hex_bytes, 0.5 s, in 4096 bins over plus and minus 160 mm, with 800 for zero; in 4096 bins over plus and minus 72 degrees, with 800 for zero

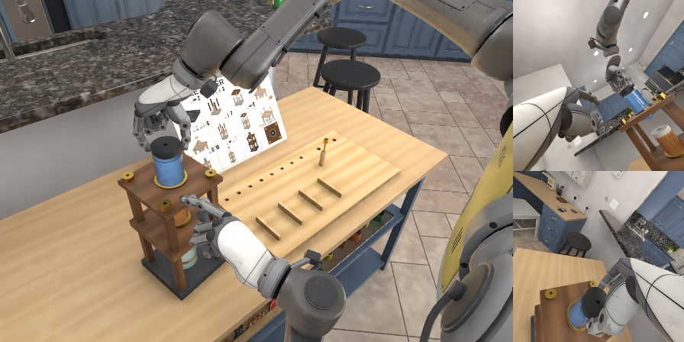R -173 439 586, 0 100 0, -100 0 -4, 36, tips 13 13 134, 16 83 135, 7 48 68, -11 47 60. L -91 507 415, -75 50 44, 43 87 -25, 0, tips 27 -85 102, 31 -118 131, 5 -44 70, -11 -40 63. Base. Camera 836, 2 65 76, 100 -2 0

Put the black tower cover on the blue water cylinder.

7E47F5803800800800CCF800800800800800800800800800800800800800800800800800800FFF800800800800800800800800800800800800800800800
